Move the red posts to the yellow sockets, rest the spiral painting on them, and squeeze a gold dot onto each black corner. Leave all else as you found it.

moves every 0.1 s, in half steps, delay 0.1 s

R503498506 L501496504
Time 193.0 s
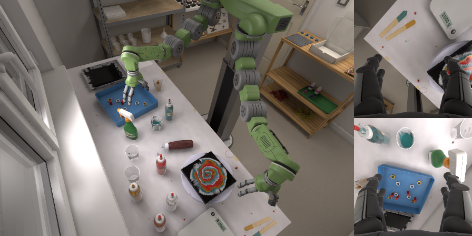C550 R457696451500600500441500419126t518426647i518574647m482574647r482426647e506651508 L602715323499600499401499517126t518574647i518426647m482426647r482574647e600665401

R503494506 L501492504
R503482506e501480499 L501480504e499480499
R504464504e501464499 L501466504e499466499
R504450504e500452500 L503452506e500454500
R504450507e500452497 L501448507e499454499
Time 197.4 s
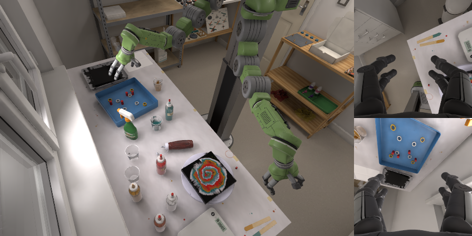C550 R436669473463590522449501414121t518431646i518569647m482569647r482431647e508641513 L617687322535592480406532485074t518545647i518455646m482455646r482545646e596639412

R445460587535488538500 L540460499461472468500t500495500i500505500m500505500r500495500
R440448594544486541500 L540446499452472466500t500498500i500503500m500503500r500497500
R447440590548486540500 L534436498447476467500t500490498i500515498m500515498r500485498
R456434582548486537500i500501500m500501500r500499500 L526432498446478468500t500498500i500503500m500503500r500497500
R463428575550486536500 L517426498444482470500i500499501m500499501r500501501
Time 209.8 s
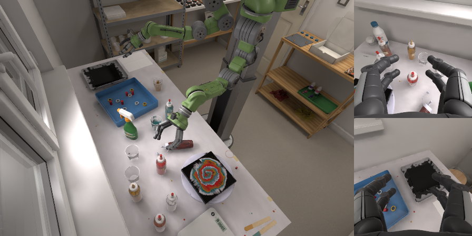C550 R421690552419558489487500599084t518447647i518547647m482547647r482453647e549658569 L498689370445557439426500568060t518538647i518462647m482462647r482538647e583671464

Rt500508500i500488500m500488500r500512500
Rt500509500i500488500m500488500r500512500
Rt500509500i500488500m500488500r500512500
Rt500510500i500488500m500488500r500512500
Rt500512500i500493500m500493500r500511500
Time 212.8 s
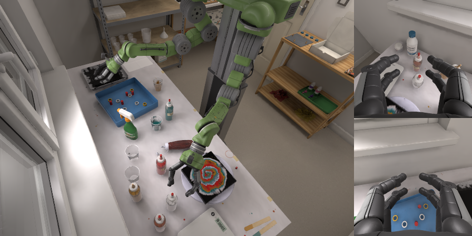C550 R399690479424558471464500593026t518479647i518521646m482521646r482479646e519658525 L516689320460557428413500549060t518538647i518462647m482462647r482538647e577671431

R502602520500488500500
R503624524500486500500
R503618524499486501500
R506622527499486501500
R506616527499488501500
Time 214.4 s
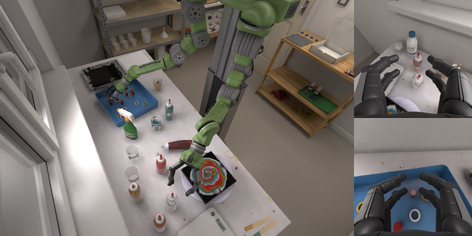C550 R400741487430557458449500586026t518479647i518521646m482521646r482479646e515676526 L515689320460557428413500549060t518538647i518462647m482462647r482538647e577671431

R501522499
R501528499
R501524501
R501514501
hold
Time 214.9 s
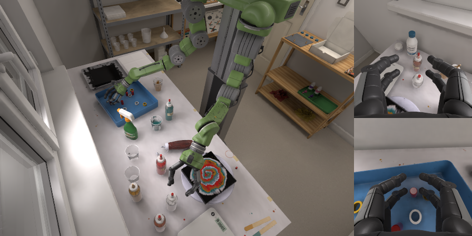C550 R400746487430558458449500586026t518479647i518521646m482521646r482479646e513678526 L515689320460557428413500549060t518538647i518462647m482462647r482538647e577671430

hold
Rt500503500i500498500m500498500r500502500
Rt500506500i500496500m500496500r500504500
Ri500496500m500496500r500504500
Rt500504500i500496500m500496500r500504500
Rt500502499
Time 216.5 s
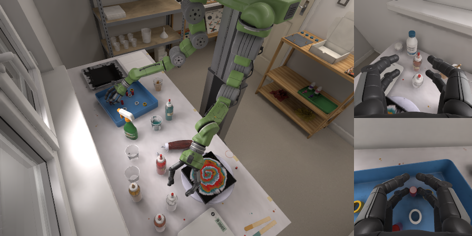C550 R400745487430558458449500586012t518486647i518514647m482516647r482484647e514679526 L515689320460557428413500549060t518538647i518462647m482462647r482538647e577671431

R478474556500476500500
R481492545499480501500m500497499r500504499
R492512521m500496499
R500516506
R501506501
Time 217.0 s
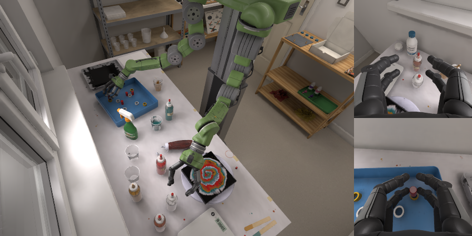C550 R396742495436557449438501578012t518486647i518514647m482515647r482485647e509680529 L515689320460557428413500549060t518538647i518462647m482462647r482538647e577671431

hold
R503498500m500496498r500504498
Rr500505498
Rm500495498
hold
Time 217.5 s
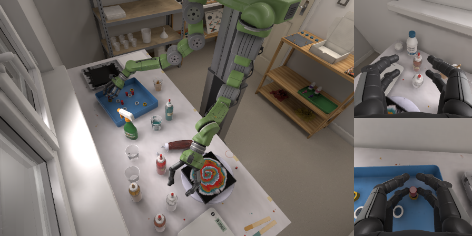C550 R396742495436557449438501578012t518486647i518514647m482515647r482485647e509680529 L515689320460557428413500549060t518538647i518462647m482462647r482538647e577671431

Re494486500 Le501486501
R501504501
R503508503r500505498
R506512503m500494498
R501506501
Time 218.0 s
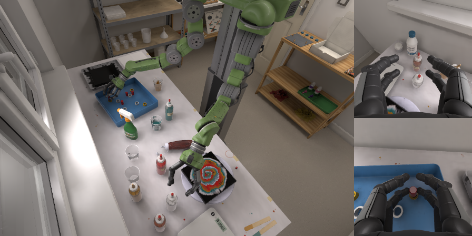C550 R396743496436557449438501578012t518486647i518514647m482515647r482485647e508678529 L515689320460557428413500549060t518538647i518462647m482462647r482538647e577669431

R501508501r500506498
R500506500
R501504501
hold
Rm500493498
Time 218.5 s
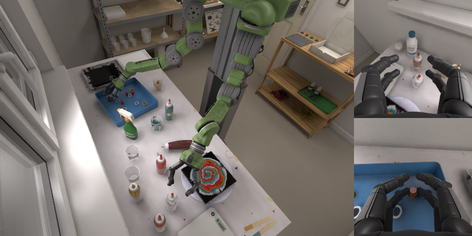C550 R396745496436557449438501578012t518486647i518514647m482515647r482485647e507679529 L515689320460557428413500549060t518538647i518462647m482462647r482538647e577669431

hold
R503500500
R501504501
R501506501r500507498
R501506501
Rt500497500i500503500m500496498r500504498
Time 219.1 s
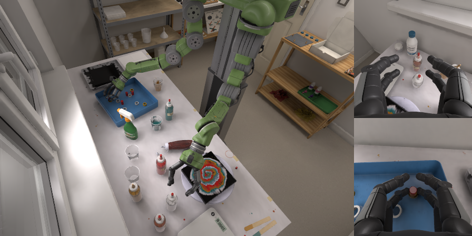C550 R396746496436557449438501578012t518486647i518514647m482515647r482485647e507679529 L515689320460557428413500549060t518538647i518462647m482462647r482538647e577669431

R500500500t500493500i500507500m500501498r500499498
Rm500502498r500498498
Rm500502499r500497499
Rm500503500r500497500
Rm500504501r500497501
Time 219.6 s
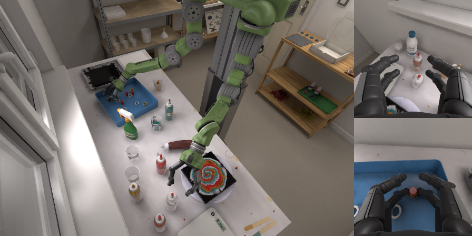C550 R396747496436557449438501578025t518479647i518520647m482517645r482483645e507679529 L515689320460557428413500549060t518538647i518462647m482462647r482538647e577669431

R503494500r500497501
R504474502r500498501
R510456499500498500500m500501501
R546460487500486500500
R584472476500472500500
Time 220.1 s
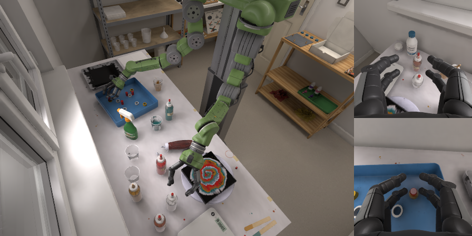C550 R397742496436557449438501578026t518479647i518521647m482521646r482479646e509678529 L515689320460557428413500549060t518538647i518462647m482462647r482538647e577669431

R604480471500466500500
R599484471499466501500
R564504481499478501500
R524520494
R504520499499496499500
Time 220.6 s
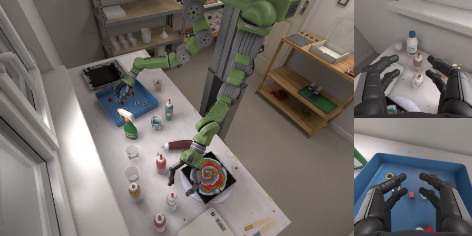C550 R420739489450557435421500561026t518479647i518521647m482521647r482479646e524679529 L516689320460557428413500549060t518538647i518462647m482462647r482538647e577669431

R499510501
hold
hold
hold
hold
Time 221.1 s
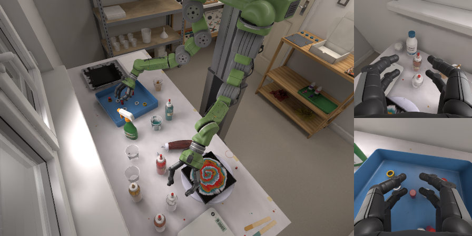C550 R419741489451557434420501560026t518479647i518521647m482521647r482479646e523679529 L515689320460557428413500549060t518538647i518462647m482462647r482538647e577669431

R501512499
R501526499
R501528499
R503524500
R501512501
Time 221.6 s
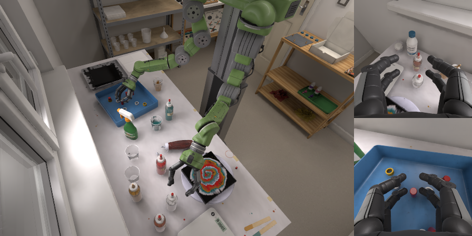C550 R420746488451557434420501560026t518479647i518521647m482521647r482479646e521680529 L515689320460557428413500549060t518538647i518462647m482462647r482538647e577669431

hold
hold
Rt500503500i500497500m500497500r500502500
Rt500505500i500495500m500495500r500504500
Rt500505500i500495500m500495500r500504500
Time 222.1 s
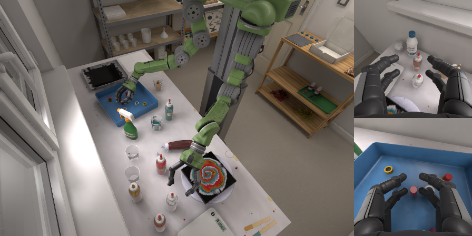C550 R420747488451557434420501560021t518481647i518519647m482519647r482481646e521680529 L515689320460557428413500549060t518538647i518462647m482462647r482538647e577669431

Rt500504500i500495500m500496500r500504500
Rt500503499i500496499m500496499r500503499
Rt500506497i500490496m500490496r500509496
Rt500510496i500485494m500484493r500515494
hold
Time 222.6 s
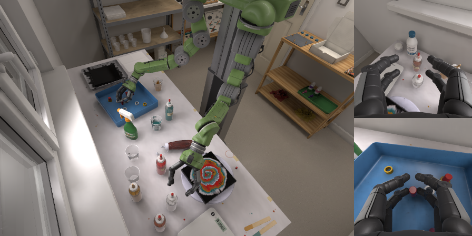C550 R420747488451557434420501560001t518490644i518507644m482514646r482485645e521680529 L515689320460557428413500549060t518538647i518462647m482462647r482538647e577669431

Rm500485494r500515495
Rt500494503i500509504m500500501r500501501
Rr500501502
Rr500501501
Ri500504501
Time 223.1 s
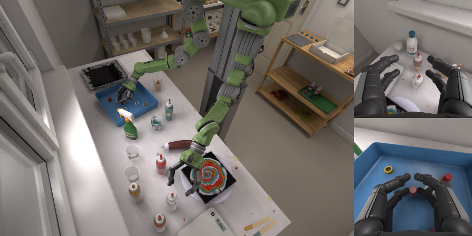C550 R420747488451557434420501560008t518487646i518512646m482516647r482484647e521680529 L515689320460557428413500549060t518538647i518462647m482462647r482538647e577669431

hold
R503496500m500497499r500503499
R503478494
R502458485
R507460449r500503499
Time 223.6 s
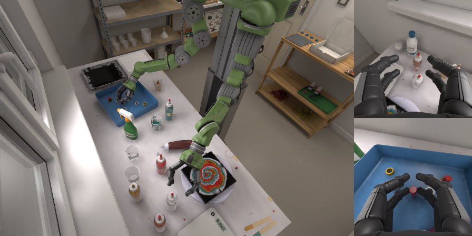C550 R420742487451557434420501560012t518486646i518514646m482516647r482484647e523679529 L515689320460557428413500549060t518538647i518462647m482462647r482538647e577669431

R516476411m500496499
R518486390r500504499
R516488392m500496498
R512504425m500496498
R507520463r500504498
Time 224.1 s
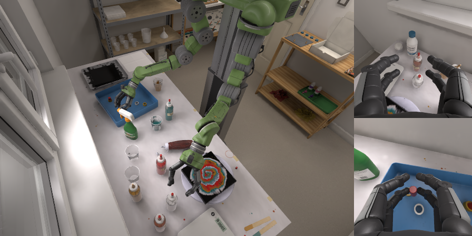C550 R424739463451557434420500560012t518486647i518514646m482515647r482485647e524678527 L515689320460557428413500548060t518538647i518462647m482462647r482538647e577669431

R503520489m500495498
R501508499
Rr500505498
hold
Rm500495499
hold
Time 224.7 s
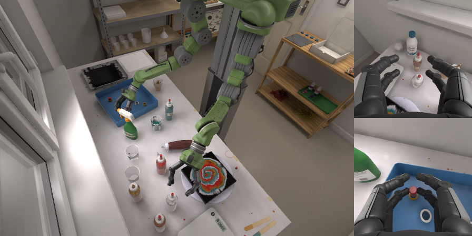C550 R424742461451557434420501560012t518486646i518514646m482515646r482485647e523679526 L515689320460557428413500549060t518538647i518462647m482462647r482538647e577669431

R501500501m500494499
R501504501r500505499
R504508502m500494498
R504510502r500506499
R503508503
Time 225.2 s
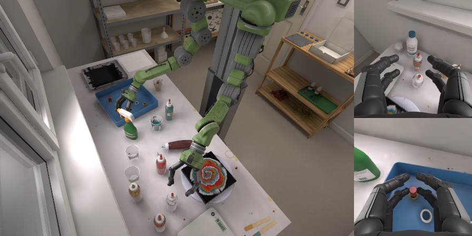C550 R424743461451557434420501560012t518486646i518514646m482515647r482485647e523679526 L515689320460557428413500549060t518538647i518462647m482462647r482538647e577669431

R501508501m500494498
R501508501
R501506501m500494497
Rr500507497
Rm500493497
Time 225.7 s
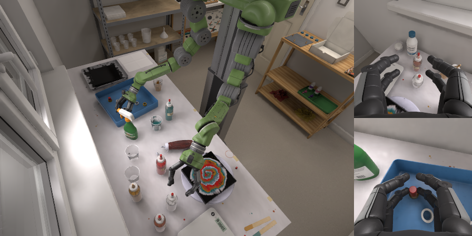C550 R424745461451557434420501560012t518486646i518514646m482515647r482485647e522680526 L515689320460557428413500549060t518538647i518462647m482462647r482538647e577669431

hold
hold
R501502501
R501506501
R501506501
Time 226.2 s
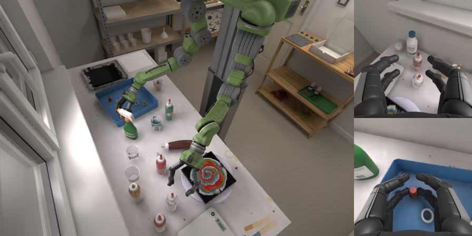C550 R424746461451557434420501560012t518486646i518514646m482515647r482485647e522680526 L515689320460557428413500549060t518538647i518462647m482462647r482538647e577669431

R501504501t500497500i500503500m500495498r500504498
Rt500493500i500507500m500500498r500499498
Rm500501498r500498498
Rm500502498r500498498
Rm500502499r500497499
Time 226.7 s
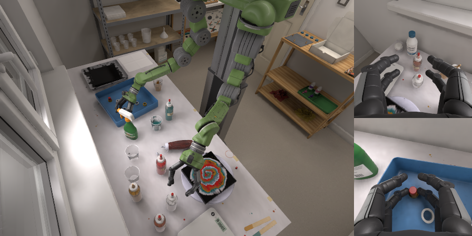C550 R424747461451557434420501560022t518481647i518519646m482516645r482484645e522680526 L515689320460557428413500549060t518538647i518462647m482462647r482538647e577669431

Rm500503501r500497501
R501494501m500504502r500497502
R501476507
R505458520504496499500r500499501
R512462557513484496500
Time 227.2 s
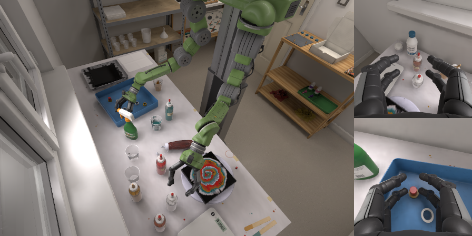C550 R424745461451557434420501560025t518479647i518521647m482520646r482480646e522680526 L515689320460557428413500549060t518538647i518462647m482462647r482538647e577669431

R518478593520472492500
R522488611523468489500
R522492614523466489500
R522492614523466489500
R523492613526466490500
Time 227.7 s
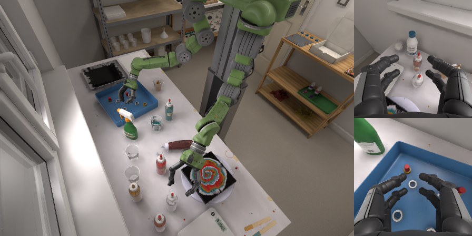C550 R430739487473572436407497537026t518479647i518521647m482521646r482479647e521675529 L515689320460557428413500549060t518538647i518462647m482462647r482538647e577669431

R523492613526466490500
R522496605524468488500
R515508571517480492500
R507520534509490497500
R505520512
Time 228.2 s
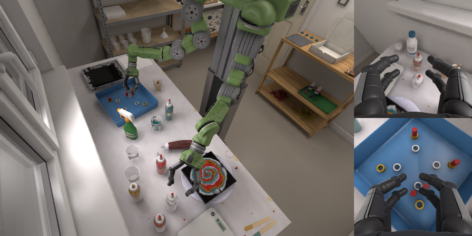C550 R435740511493584446401500513026t518479647i518521647m482521646r482479647e514672532 L515689320460557428413500549060t518538647i518462647m482462647r482538647e577669431

R501508504501498499500
hold
hold
R500512500
R499524501
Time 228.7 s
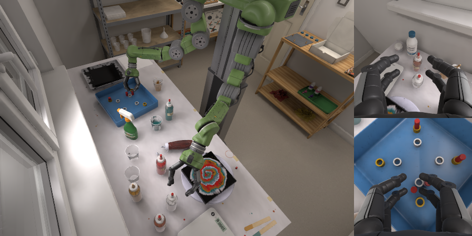C550 R435742512494585447401500512026t518479647i518521647m482521646r482479647e513673532 L515689320460557428413500549060t518538647i518462647m482462647r482538647e577669431

R499528501
R500524500
R503514500
hold
hold
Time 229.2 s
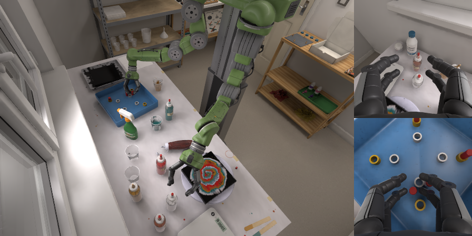C550 R435748512494585447401501512026t518479647i518521647m482521646r482479647e512674532 L515689320460557428413500549060t518538647i518462647m482462647r482538647e577669431

R501498501t500503500i500497500m500498500r500503500
Rt500505500i500495500m500496500r500505500
Rm500496500r500505500
Rt500504500i500495500m500496500r500504500
Rt500502499i500497499r500503499
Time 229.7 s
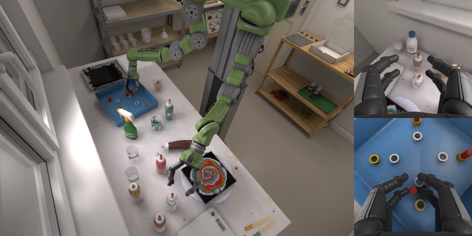C550 R435748512494585447401500512016t518484646i518516647m482517646r482484647e512674532 L515689320460557428413500549060t518538647i518462647m482462647r482538647e577669431

Rt500506498i500491497m500491497r500509497
Rt500510496i500486494m500485494r500515494
Rt500510496i500486494m500484493r500517493
Rt500505498i500492497m500486494r500514494
Rt500493503i500509504m500499501r500500501
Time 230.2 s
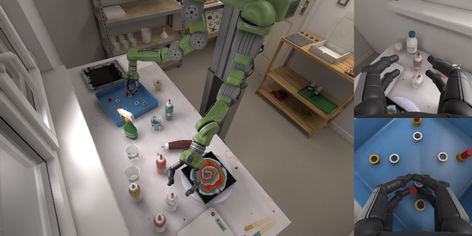C550 R435748512494585447401500512000t518493643i518505642m482515646r482486646e512674532 L515689320460557428413500549060t518538647i518462647m482462647r482538647e577669431

Rr500499501
R501496501
R501478501r500501500
R500460508500498500500m500497500
R490458536500486500500
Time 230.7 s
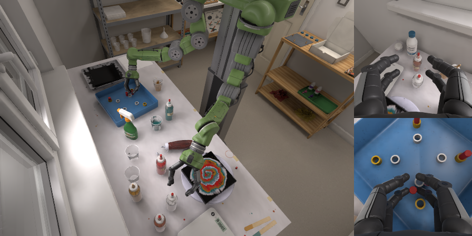C550 R435744512494585447401500511012t518486646i518514646m482516647r482484647e512673532 L515689320460557428413500549060t518538647i518462647m482462647r482538647e577669431

R484472559500474500500m500497499r500503499
R486494546500480500500
R495516521
R500516506m500497499r500504499
R501506501
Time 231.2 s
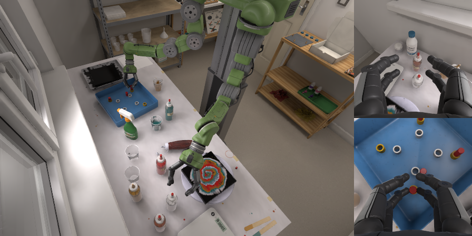C550 R432743521501585447400501499012t518486646i518514646m482515647r482484647e504671536 L515689320460557428413501549060t518538647i518462647m482462647r482538647e577669431

hold
Rm500496498
Rr500504498
Rr500505498
hold
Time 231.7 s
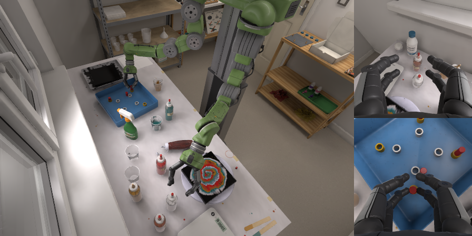C550 R432743521501585447400500499012t518486646i518514646m482515647r482485647e504671536 L515689320460557428413500549060t518538647i518462647m482462647r482538647e577669431

hold
hold
R501504501r500505498
R500508503m500495498
R500510503
R500508503r500505498
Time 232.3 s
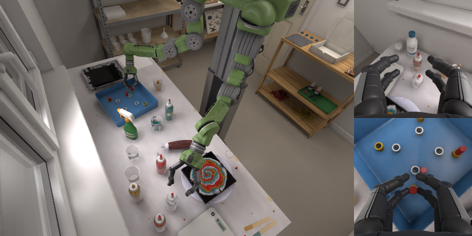C550 R432744521501585447400500499012t518486646i518514646m482515647r482485647e504671536 L515689320460557428413500549060t518538647i518462647m482462647r482538647e577669431

R501508501
R503508500
Rm500495499r500506499
hold
hold
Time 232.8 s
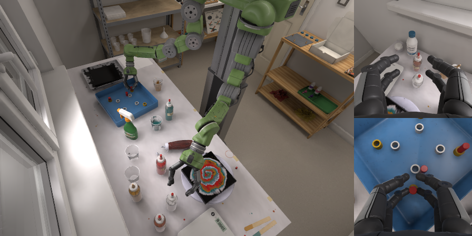C550 R432746522501585447400500499012t518486646i518514646m482515647r482485647e503672536 L515689320460557428413500549060t518538647i518462647m482462647r482538647e577669431

Rr500506498
Rm500494498
R501500501
R501504501r500506498
R501506501
